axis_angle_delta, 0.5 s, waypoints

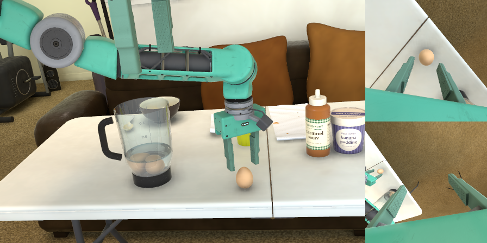R 470 76 427, 0 0 -100, 0 -100 0, 104. L 486 487 60, 0 0 -100, -77 -64 0, 54. Base. Camera 698 -428 530, -34 88 -34, 94 32 -11

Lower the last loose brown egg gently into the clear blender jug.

right position: 0.0 0.0 0.0
left position: 0.0 -0.1 -3.5; rotation: 0.51 -0.84 0.19 0.1
base: 0.0 0.0 0.0
